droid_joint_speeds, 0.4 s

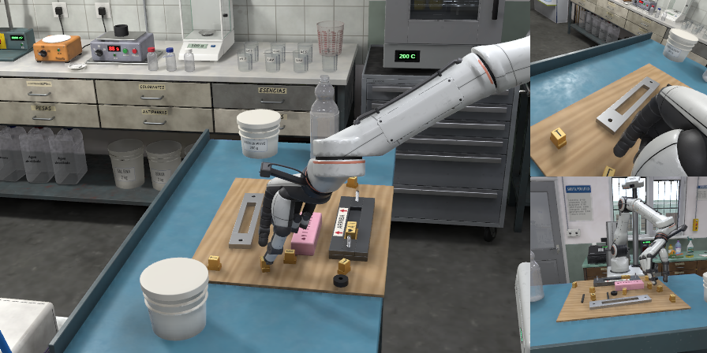R joints -24 15 102 -65 63 105, 680 133 62, 30 14 -94, 42 -91 0, 24, tips 21 35 176, 21 99 178, 9 62 105, -14 57 94, -31 55 84. Torso joints 436. Base. Camera 359 1329 795, 23 -87 -43, -97 -24 -4

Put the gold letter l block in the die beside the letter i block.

[0.01, 0.04, -0.02, 0.00, 0.01, 0.03, 0.86, 0.001, 0.010, 0.000, 0.001, -0.009, 0.000, 0.000, 0.000, 0.000, 0.000, 0.000, 0.000, 0.000, 0.000, 0.000, 0.000, 0.000, 0.000, 0.000]
